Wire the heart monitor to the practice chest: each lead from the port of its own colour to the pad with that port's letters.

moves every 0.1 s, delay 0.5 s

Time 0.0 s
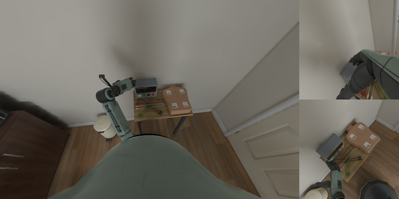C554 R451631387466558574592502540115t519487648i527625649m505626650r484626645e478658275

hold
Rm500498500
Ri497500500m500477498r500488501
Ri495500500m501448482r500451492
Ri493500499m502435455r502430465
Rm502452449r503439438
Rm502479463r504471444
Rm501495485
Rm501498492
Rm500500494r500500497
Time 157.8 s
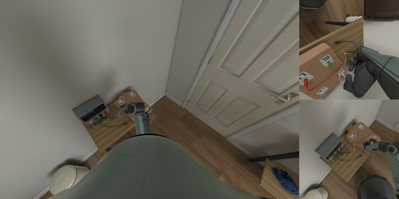C554 R453681362485552584429554455004t522540629i524573630m508553590r486548579e498666252

R487529486492484478500
R491527487491485478500
R494525489490486477500
R497521492489486477500
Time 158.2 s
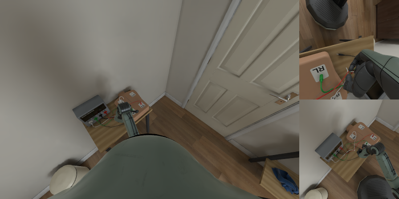C554 R441698354484565574465566434004t522540629i524573630m508553590r486548579e492665258

R500518494489487478500
R502514496489489481500
R503510498490491484500
R504507499492494488500
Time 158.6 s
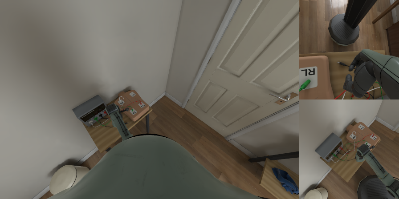C554 R436712347493578562506562422004t522540629i524573630m508553590r486548579e483662266

R503504500493496492500
R502502500495497496500
R501502500497498498500
hold
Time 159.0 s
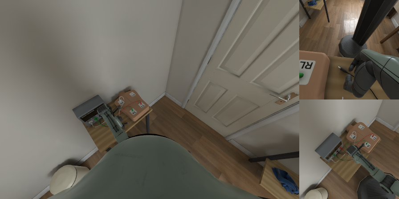C554 R437720344509587548539541417004t522540629i524573630m508553590r486548579e472657274

hold
hold
R505507502495500497500
R509513504490500494500
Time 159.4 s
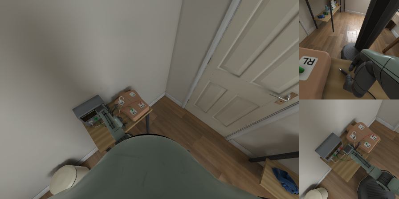C554 R439722344516590540548529417004t522540629i524573630m508553590r486548579e466653280

R506513504490501494500
R503511503492501495500
R502509503493500496500
R501508502494500497500
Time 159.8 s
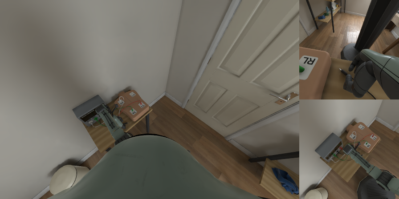C554 R439722344517591539549527417004t522540629i524573630m508553590r486548579e466653281

R500507501496500498500t500501500i500499500
R501504499t500504500i500495500
R501501498499500500500
R502502496t500504500i500496501
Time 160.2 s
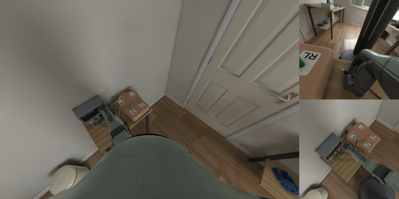C554 R442729345525593526550510414004t522540629i524573630m508553590r486548579e459644291

R502502497t500502499i500498499
R502501498t502512494i502490494m500500497r500500498
Rt503521488i504482488m500499496r500500496
R501497499501500501500t504523485i505479485
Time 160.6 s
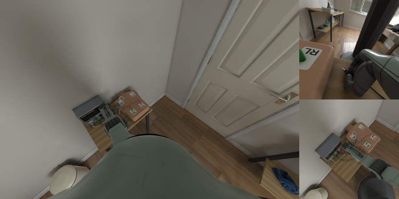C554 R442731345528594521550505413001t522542628i524571630m508553590r486548579e453635299

R500493499503500502500t503521488i504480488m500500496r500500496
R501491499505500503500t502516491i503484491m500500496r500500497
R501490499507500504500m500500496r500500497
R501491499508500504500t503519489i503482489m500500496r500501497
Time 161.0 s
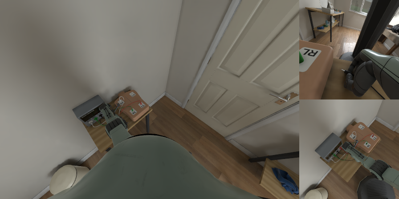C554 R443731344528594521550504413000t522544628i525568629m508553588r486548578e454637298

R501492499507500503500t504522487i503479487m500500496r500501497
R500495500504500502500t505523485i504478485m500500496r500501497
Ri504478485m500500497r500501497
R500500500m500501497
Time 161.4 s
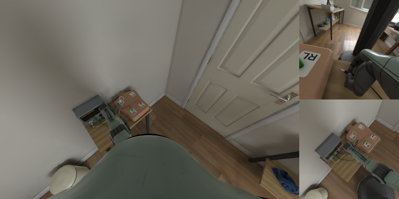C554 R443728344524594526549511414000t522545628i526568630m508552583r486548574e459644292

Rr500501498
hold
hold
hold
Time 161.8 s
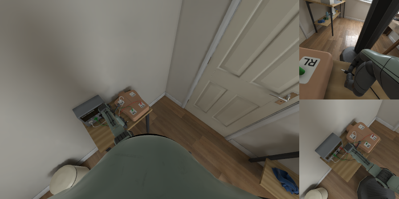C554 R443725344520592534549520415000t522545628i525567630m508552578r486550570e465651284

hold
R500496501504501504500
R500491501508503508500
R501488500510504512500
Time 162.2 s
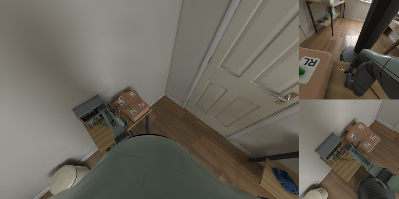C554 R443725344520592533549520415000t522545628i525567630m508553576r486551568e465651284

R501486501511505514500
R501484502511506515500
R500480504510506518500
R500476506510507521500
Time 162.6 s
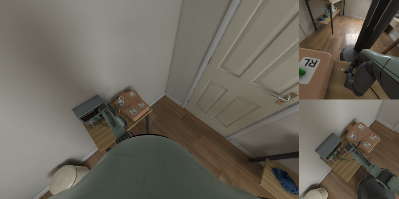C554 R443723344517591537547526415000t522545628i525568630m508553576r486551567e467652282

R502471509507508523500
R503468513503509525500
R503467519499510525500
R503468523495511525500
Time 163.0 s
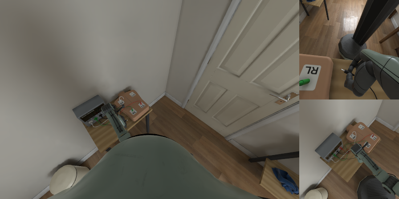C554 R442716346500586551531548418000t522545628i525568630m508553576r486551567e476659273

R504470527493512524500
R506471531492513523500
R507475534492514522500
R509479536494515522500
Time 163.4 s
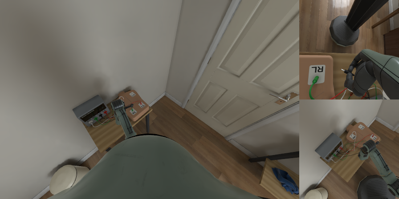C554 R441702351478577559499561421000t522545628i525568630m508553576r486551567e486662267

R510484539496515523500
R511488541498515522500
R511493538500513519500
R509498532502511515500
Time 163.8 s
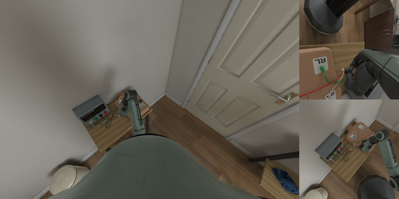C554 R443689363462573557463545419000t522545628i525568630m508553576r486551567e490660276

R506500523502508510500
R504501514502504506500
R502502507502502503500t505522487m500501500r500501500
Rt504518490i504482488m500501499r500502499
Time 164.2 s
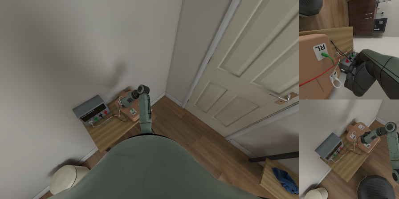C554 R447681381453562563434523428000t522545628i525568630m508553576r486551567e496657285

Rt504514493i503486491m500501498r500501498
Rt503510496i502489494m500501498r500501498
Ri502490494m500500499r500500499
Rm500500501r500500501
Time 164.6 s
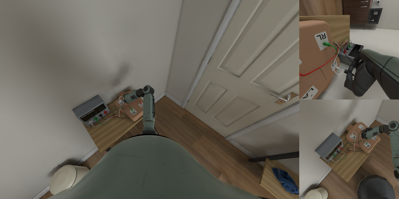C554 R450681391451554569425514436000t522545628i525568630m508553576r486551567e499655288

R499500500
hold
hold
hold
